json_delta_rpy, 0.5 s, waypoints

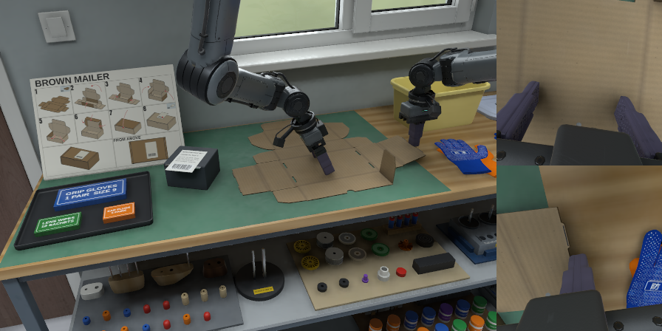R 342 -275 834, 0 -1 -100, 9 -100 1, 0. L 319 16 819, 0 -41 -91, -100 0 0, 94. Base. Camera -637 348 1376, 87 -10 -49, -15 -99 -6

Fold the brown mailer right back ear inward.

{"right": {"position": {"x": -3.6, "y": 25.1, "z": 35.4}, "rotation": {"roll": 0.4, "pitch": 0.1, "yaw": 0.2}}, "left": {"position": {"x": -1.5, "y": -1.3, "z": -5.7}, "rotation": {"roll": -0.2, "pitch": 0.0, "yaw": -0.3}}, "base": {"forward": 0.1, "left": 0.0, "turn_left": 0.0}}
